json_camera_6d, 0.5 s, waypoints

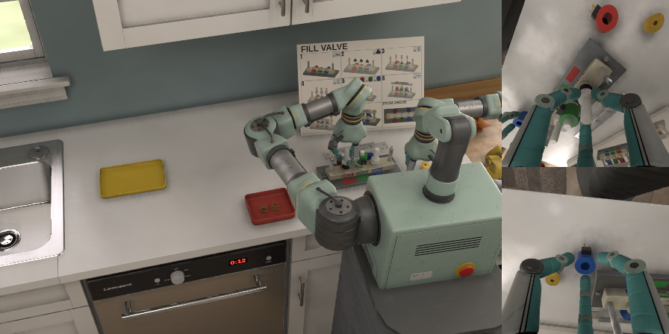R 500 22 1821, 2 73 69, -98 -13 16, 40, tips 0 -28 146, 24 14 147, -24 14 146. L 290 -27 1809, 2 73 68, -99 -10 13, 20, tips 0 18 146, 15 -8 147, -16 -9 146. Base. Camera 1312, -2 -73 -69
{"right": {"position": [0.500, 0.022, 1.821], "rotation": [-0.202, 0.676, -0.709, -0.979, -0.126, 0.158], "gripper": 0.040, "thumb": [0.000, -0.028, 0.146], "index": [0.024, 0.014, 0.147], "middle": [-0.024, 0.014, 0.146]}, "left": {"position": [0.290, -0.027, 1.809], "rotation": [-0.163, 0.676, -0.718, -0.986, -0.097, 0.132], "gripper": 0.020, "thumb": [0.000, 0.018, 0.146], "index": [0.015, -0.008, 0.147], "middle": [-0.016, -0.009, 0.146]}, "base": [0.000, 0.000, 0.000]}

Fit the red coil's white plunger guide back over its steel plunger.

{"right": {"position": [0.500, 0.024, 1.823], "rotation": [-0.202, 0.676, -0.708, -0.979, -0.127, 0.158], "gripper": 0.040, "thumb": [0.000, -0.028, 0.146], "index": [0.024, 0.013, 0.147], "middle": [-0.024, 0.013, 0.146]}, "left": {"position": [0.291, -0.016, 1.820], "rotation": [-0.164, 0.677, -0.718, -0.986, -0.098, 0.133], "gripper": 0.004, "thumb": [0.000, 0.012, 0.143], "index": [0.008, -0.002, 0.143], "middle": [-0.010, -0.004, 0.143]}, "base": [0.000, 0.000, 0.000]}
